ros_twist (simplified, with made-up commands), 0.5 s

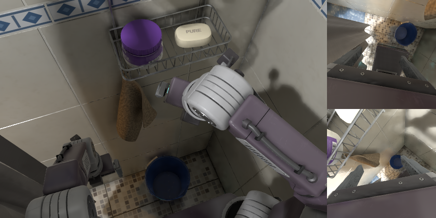R 343 -93 1142, 47 -7 -88, -54 -81 -23, 110. L 334 173 797, 0 0 -100, 0 -100 0, 110. Camera 73 57 1689, 43 -16 -89, -33 -94 0

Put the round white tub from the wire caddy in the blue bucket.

right_twist: {linear: {x: 0.037, y: 0.037, z: 0.126}, angular: {x: -0.23, y: -0.35, z: 0.61}}
right_gripper: {position: 0.110}
left_twist: {linear: {x: 0.000, y: 0.000, z: 0.000}, angular: {x: 0.00, y: 0.00, z: 0.00}}
left_gripper: {position: 0.110}
